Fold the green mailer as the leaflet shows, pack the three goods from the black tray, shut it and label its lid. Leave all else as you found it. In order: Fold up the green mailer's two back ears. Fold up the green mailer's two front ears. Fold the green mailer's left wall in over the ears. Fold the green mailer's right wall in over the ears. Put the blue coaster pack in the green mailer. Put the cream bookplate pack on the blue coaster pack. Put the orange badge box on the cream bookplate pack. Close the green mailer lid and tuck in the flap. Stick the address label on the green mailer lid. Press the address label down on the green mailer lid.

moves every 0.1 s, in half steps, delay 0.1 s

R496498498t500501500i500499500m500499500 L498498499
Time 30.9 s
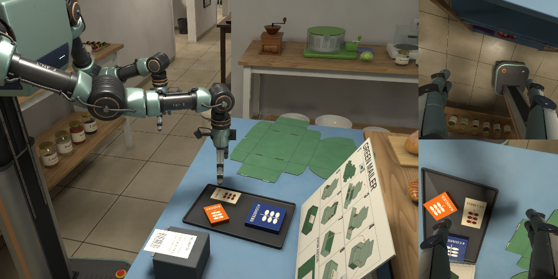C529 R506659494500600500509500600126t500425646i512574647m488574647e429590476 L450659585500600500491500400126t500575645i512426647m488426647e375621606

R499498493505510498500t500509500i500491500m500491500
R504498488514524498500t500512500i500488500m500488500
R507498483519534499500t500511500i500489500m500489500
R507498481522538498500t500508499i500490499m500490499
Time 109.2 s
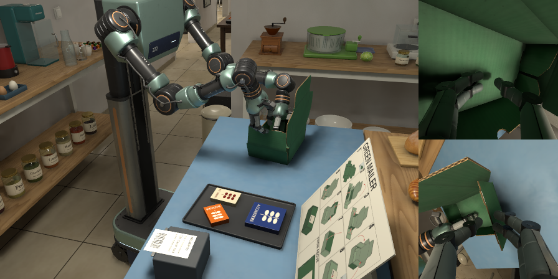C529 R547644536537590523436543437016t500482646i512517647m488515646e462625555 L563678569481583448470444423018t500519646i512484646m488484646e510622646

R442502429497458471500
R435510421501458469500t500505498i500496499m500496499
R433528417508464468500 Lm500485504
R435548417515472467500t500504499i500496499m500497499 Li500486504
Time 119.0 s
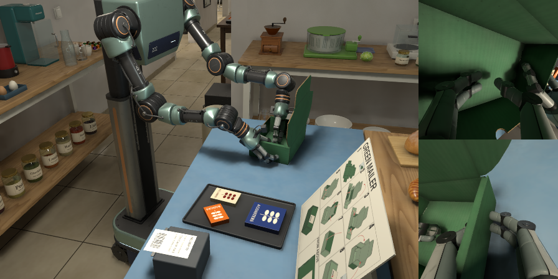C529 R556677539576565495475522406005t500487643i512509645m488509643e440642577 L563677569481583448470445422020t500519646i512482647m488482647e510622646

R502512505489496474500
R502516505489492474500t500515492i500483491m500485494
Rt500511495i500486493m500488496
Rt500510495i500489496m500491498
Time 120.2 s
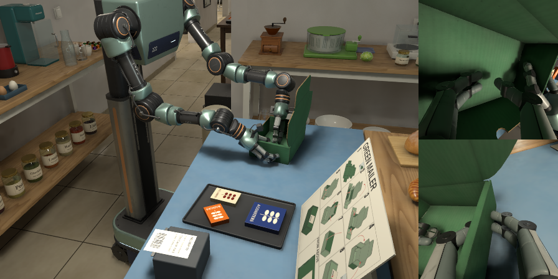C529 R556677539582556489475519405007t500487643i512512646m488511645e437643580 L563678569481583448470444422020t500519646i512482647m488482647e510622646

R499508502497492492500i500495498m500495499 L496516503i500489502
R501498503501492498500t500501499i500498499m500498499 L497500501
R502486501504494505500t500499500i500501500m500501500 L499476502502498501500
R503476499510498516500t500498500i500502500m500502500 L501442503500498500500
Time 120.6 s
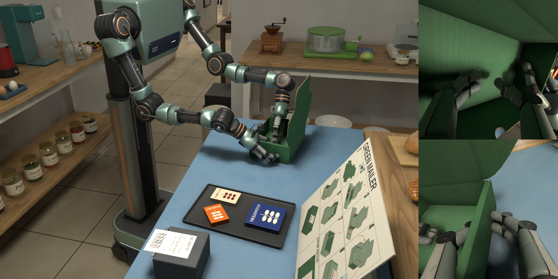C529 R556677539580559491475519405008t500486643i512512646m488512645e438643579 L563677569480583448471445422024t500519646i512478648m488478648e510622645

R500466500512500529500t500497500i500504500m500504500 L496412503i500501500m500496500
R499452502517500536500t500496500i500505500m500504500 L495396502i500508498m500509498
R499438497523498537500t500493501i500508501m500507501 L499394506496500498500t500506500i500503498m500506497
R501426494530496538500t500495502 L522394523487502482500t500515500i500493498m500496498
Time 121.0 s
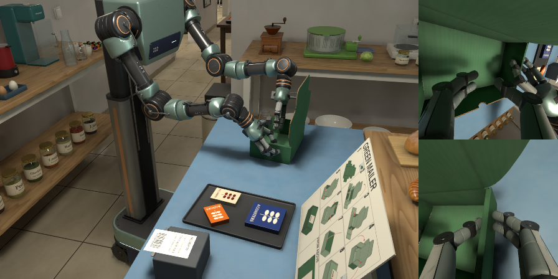C529 R557669539566575498471524407016t500483643i512516646m488516645e446640576 L563659569481583447471444422027t500519646i512476648m488473648e509622644

R497424489529492535500t500494502i500507501m500507501 L542400545477506466500t500522500i500482499m500484499
R476442472508478524500t500488501i500513500m500513500 L551398558471508456500t500526500i500475500m500476500
R455476452484464510500t500480500i500520500m500520500 L552400561470506455500t500521500i500479500m500479500
R442492438474456502500t500474500i500526500m500526500 L553398559468506454500
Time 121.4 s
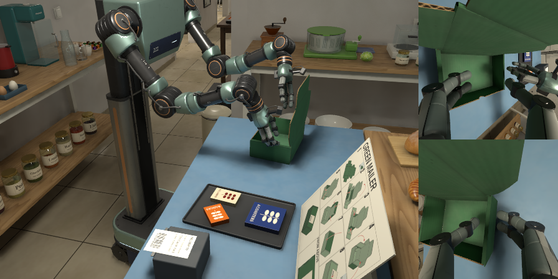C529 R554657535548587513475528407036t500473645i512526647m488526646e458631563 L573637578499576435454442433067t500543646i512459647m488459647e509625650

R442494434472454501500t500472500i500528500m500528500 L552402552468506454500m500494499
R446496435472456501500t500474500i500528499m500527500 L551414536469506456500
R447496436470456502500i500520499m500520500 L552422521469506456500
R447496436470456502500t500487500 L551434502470506455500
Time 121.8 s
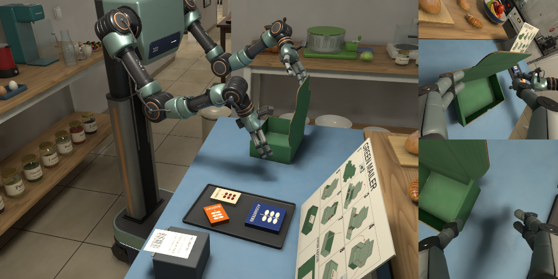C529 R542656521543590510507508401099t500441646i512558647m488557647e452631552 L584617587518556419433447448085t500552646i512450647m488449647e514628664

R446496435472456501500 L550444486468506454500
R443494436472456501500 L547458466468506454500
R443494436472456501500t500500499 L547464453468506454500
R445496437472456501500t500501500 L546470443470506455500
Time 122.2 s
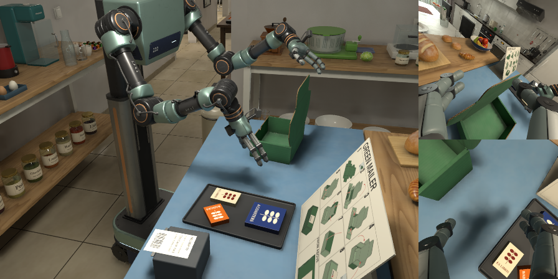C529 R531655507540592504539487409116t500432646i512565646m488565647e444630542 L596606582528528408415463463085t500552646i512450647m488449647e517628668

R447496436472458501500 L547472441470504455500
R448494439472458501500 L546474443469504456500
R451494443474460502500 L543476448472504458500
R449494442475458505500 L529482466480502469500
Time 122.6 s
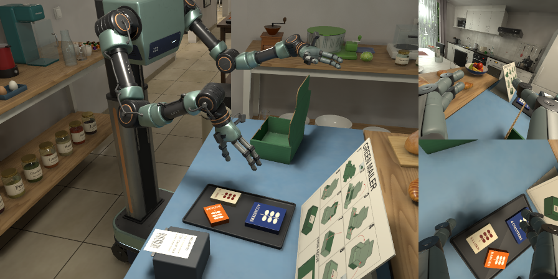C529 R520654493539592498564471429115t500433646i512565646m488565647e434628533 L606599570528498404405484472085t500552646i512450647m488449647e520623661

R447494441475458505500 L511490488
R444494439474456507500
R444492439475454509500
R445492437474454511500
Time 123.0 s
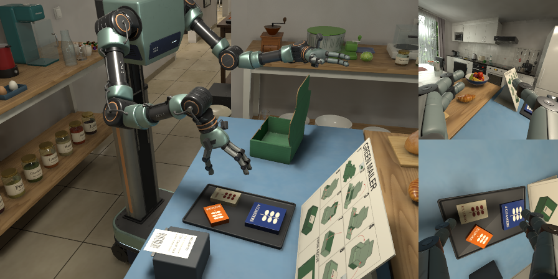C529 R509654480536593493584464459115t500433646i512565646m488565647e424624525 L609598566527490404404492473085t500552646i512450647m488449647e523618658

R447494436476456512500
R447496438476454512500
R447494438476454512500
R444492439476454512500
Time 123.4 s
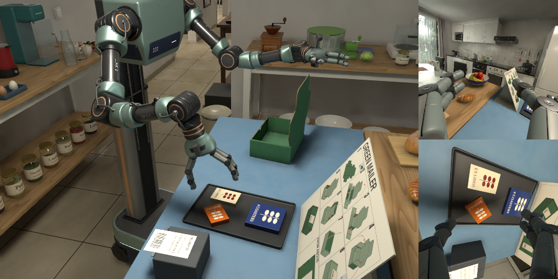C529 R498653466532594487594467495115t500433646i512565646m488565647e417619519 L609598566527490404404492473085t500552646i512450647m488449647e523618658

R444492439476456512500
R445494437473456513500
R447494441474456511500
R447494441476454512500
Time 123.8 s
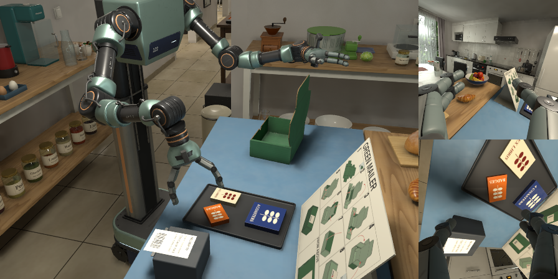C529 R487652452528594480593478531115t500433646i512565646m488565647e410613514 L609598566527490404404492473085t500552646i512450647m488449647e523618658

R444492439476454512500
R445494437475454514500
R446494440476456512500
R460494459482468509500
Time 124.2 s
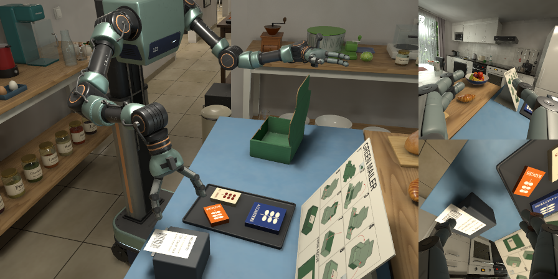C529 R475651438528592473578494562115t500433646i512565646m488565647e404607511 L609598566527490404404492473085t500552646i512450647m488449647e523618658

R482494486491486504500
R496496500
hold
hold
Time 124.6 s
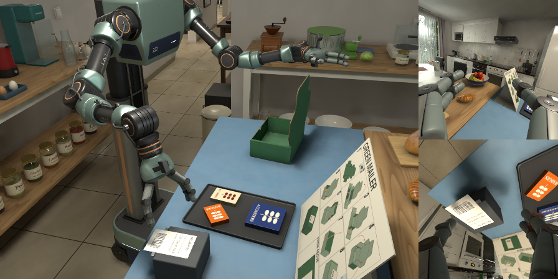C529 R472651434528591471571500570115t500433646i512565646m488565647e401604510 L609598566527490404404492473085t500552646i512450647m488449647e523618658

hold
hold
R499496506 L495496504
hold
hold
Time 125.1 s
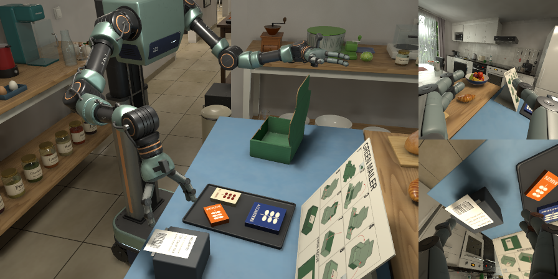C529 R472651434528591471571500570115t500433646i512565646m488565647e401604510 L608598566527490404404492473085t500552646i512450647m488449647e523618658

hold
B500500502
B499498512
B498494528
B497491544
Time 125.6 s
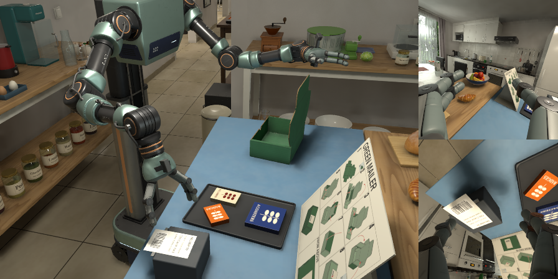C529 R474651435529591471570500571115t500433646i512565646m488565647e403604510 L609598568529490405404492472085t500552646i512450647m488449647e522619659

B497489557
B496487566
B496486571
B496487569
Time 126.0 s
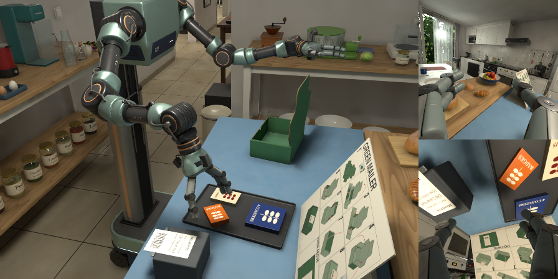C529 R502651442533591476559500581115t500433646i512565646m488565647e420604504 L615598594543490410410492458085t500552646i512450647m488449647e515619671

B496488561
B497490550
B498493535
B499498516
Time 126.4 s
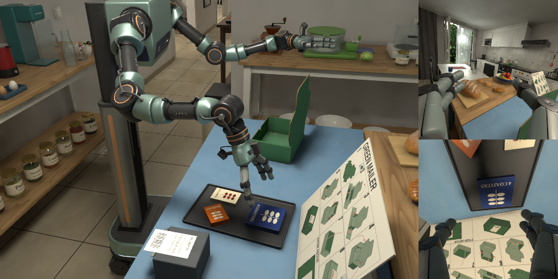C529 R533651455536591482543500590115t500433646i512565646m488565647e441604502 L616598626558490419419492442085t500552646i512450647m488449647e504619682

L499498502
hold
R496496503
hold
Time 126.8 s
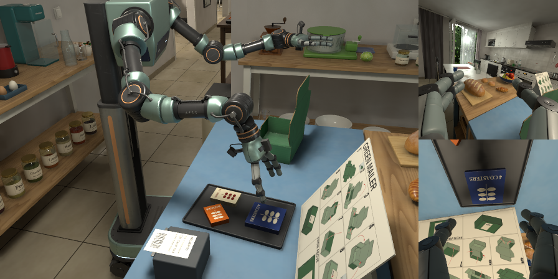C529 R538651458537591483540500591115t500433646i512565646m488565647e444604502 L616598631561490421421492440085t500552646i512450647m488449647e503619684

hold
hold
hold
R498526504m500501500
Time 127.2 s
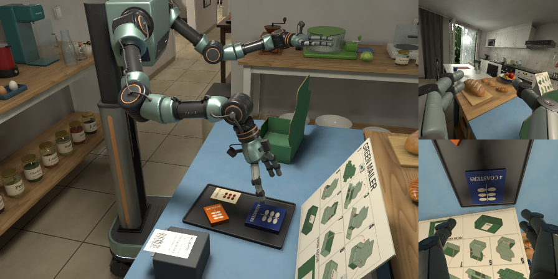C529 R538651458537591483540500591115t500433646i512565646m488565647e444604502 L616598630561490421421492440085t500552646i512450647m488449647e503619684

R498556504
R499572502
R499572502
R499568502500498500500
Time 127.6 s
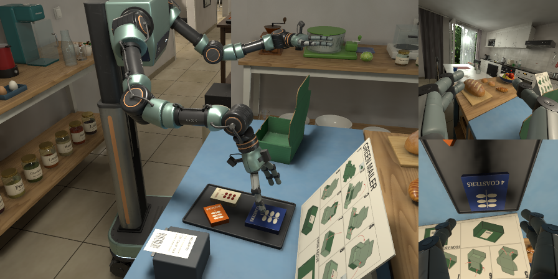C529 R538661458537591483540500591115t500433646i512565646m488566647e446609505 L616598631561490421421492440085t500552646i512450647m488449647e503619684

R496564503
R496552503
R496538503
R499518502
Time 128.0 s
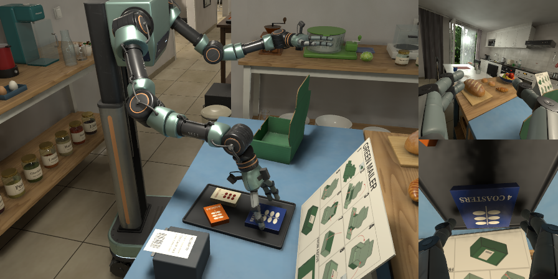C529 R538675458537592484540500592115t500433646i512565646m488566647e448613509 L616598630561490421421492440085t500552646i512450647m488449647e503619684

hold
hold
Rt500504500i500495500m500497500
Rt500512500i500487500m500489500
Rm500489500
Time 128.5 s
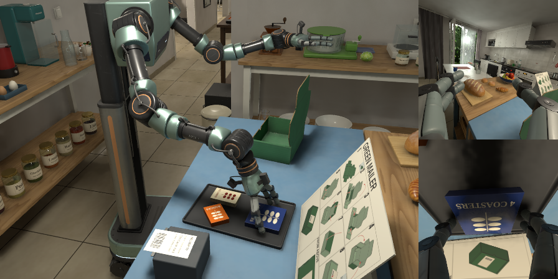C529 R538677458537591484540500592114t500434646i512564646m488565647e449614510 L616598631561490421421492440085t500552646i512450647m488449647e503619684

Rt500509499i500495500m500489499
Rt500498500m500496500
Rt500495500i500498500m500501500
Rt500499501i500494501m500499501
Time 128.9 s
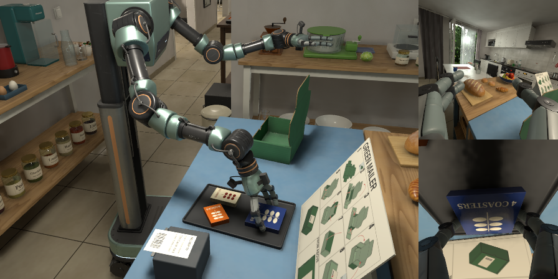C529 R538678458537592484540500592097t500442645i512556646m488555646e449614510 L616598630561490421421492440085t500552646i512450647m488449647e503619684

Rt500507501i500490501m500492501
Rt500511501i500489500m500490500
Ri500491500
R497494501t500511501i500490500m500493500
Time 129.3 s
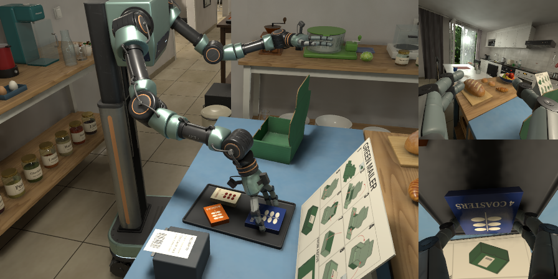C529 R538677458537591484540500592095t500440646i512552647m488552647e449614510 L616598631561490421421492440085t500552646i512450647m488449647e503619684

R496480503
R498460504
R498444504m500496500
R498436504
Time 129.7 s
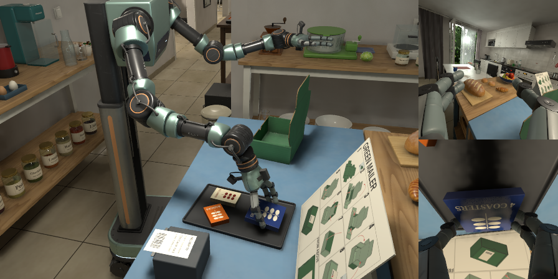C529 R538673458537591484540500592092t500441646i512553646m488549647e448613509 L616598630561490421421492440085t500552646i512450647m488449647e503619684

R497456501
Rt500509500i500491500m500499500
R498496504t500507500m500501500
Rt500506500i500492500m500502500
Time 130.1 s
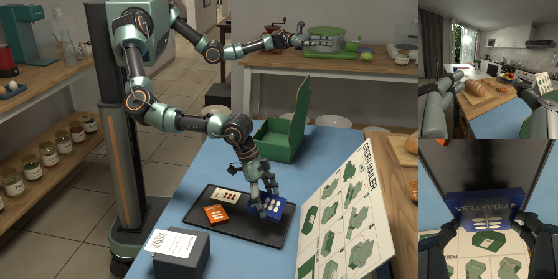C529 R538666457537592484540500592092t500442646i512553646m488548647e446610506 L616598631561490421421492440085t500552646i512450647m488449647e503619684

Rt500504501i500493501m500503500
R497492510t500502501i500494501m500504500
R491478547t500501501i500495501
R483464588500502500500t500504500i500492500m500501500
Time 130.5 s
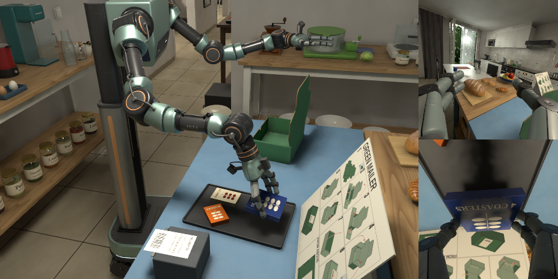C529 R538665459537591484540500592094t500441646i512554647m488551647e446610506 L616598630561490421421492440085t500552646i512450647m488449647e503619684

R477456612t500508501i500491500m500495500
R477452617501504498500t500510501i500490500m500493500
R478454615t500512501i500488500m500492500
R481456614500502500500i500487500
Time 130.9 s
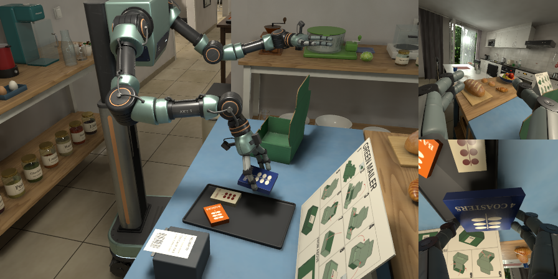C529 R534656482537591483542500591092t500441646i512553646m488548647e434607502 L616597631561490421421492440085t500552646i512450647m488449647e503619684

R489460616i500488500m500498500
R500466617502502501500t500508500i500490500m500501500
R513476617502504501500t500506500i500491500m500502500
R527486616t500505500i500492500m500503500
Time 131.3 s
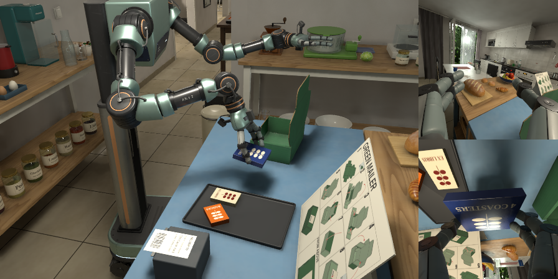C529 R533649506537591482543500590091t500442645i512554646m488547647e433611505 L616598630561490421421492440085t500552646i512450647m488449647e503618684

R543496608500502500500t500504500
R551502597500502500500t500503500i500493500m500503500
R556510595
R563516596500502500500t500503501
